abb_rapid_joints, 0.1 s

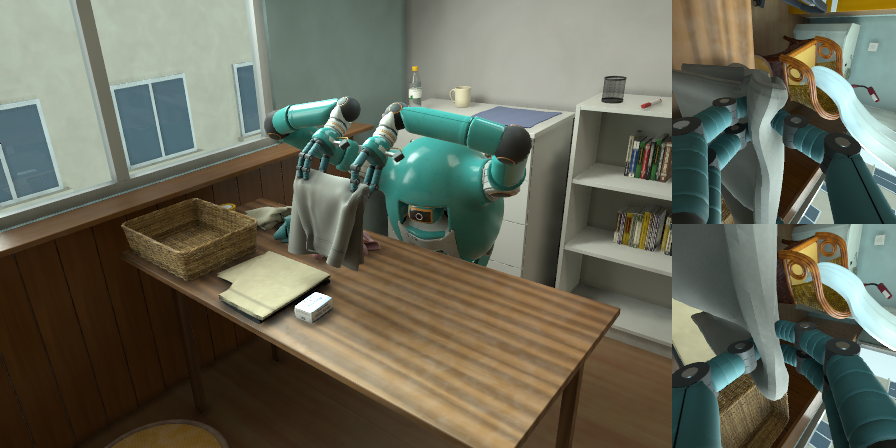R joints 155 80 -73 126 80 -104 87, 512 -202 1090, 77 -19 -61, 59 -15 79, 3, tips 0 -21 143, 12 -1 146, -12 0 146. L joints 154 52 -75 106 -104 85 76, 556 -26 1090, 77 -18 -61, 59 -15 79, 2, tips 0 -5 142, 12 -26 145, -12 -22 146. Torso joints 285. Base. Camera 1682 606 1557, -78 -48 -40, -50 86 -6
T_ROB_R: MoveAbsJ [155.4,79.6,-73.5,125.7,80.4,-103.7,87.2], vmax, fine, tool0;
T_ROB_R: g_MoveTo 3.2;
T_ROB_R: Set_thumb [0.0,-20.9,143.4];
T_ROB_R: Set_index [11.5,-1.0,145.9];
T_ROB_R: Set_middle [-11.5,-0.1,145.9];
T_ROB_L: MoveAbsJ [154.2,52.2,-74.8,106.2,-104.4,85.4,76.4], vmax, fine, tool0;
T_ROB_L: g_MoveTo 2.5;
T_ROB_L: Set_thumb [0.0,-4.6,141.9];
T_ROB_L: Set_index [11.5,-26.5,145.0];
T_ROB_L: Set_middle [-11.5,-21.9,145.9];
Set_torso [284.7];
Set_base [0.0,0.0,0.0];

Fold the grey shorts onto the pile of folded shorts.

T_ROB_R: MoveAbsJ [155.5,79.5,-73.4,125.7,80.4,-103.8,87.3], vmax, fine, tool0;
T_ROB_R: g_MoveTo 0.0;
T_ROB_R: Set_thumb [0.0,7.2,129.5];
T_ROB_R: Set_index [11.5,-24.3,130.8];
T_ROB_R: Set_middle [-11.5,-23.4,131.2];
T_ROB_L: MoveAbsJ [154.3,52.3,-74.8,106.5,-104.5,85.4,76.5], vmax, fine, tool0;
T_ROB_L: g_MoveTo 0.0;
T_ROB_L: Set_thumb [0.0,-29.1,123.1];
T_ROB_L: Set_index [11.5,-8.0,139.1];
T_ROB_L: Set_middle [-11.5,5.9,134.9];
Set_base [1.9,-9.0,-6.6];
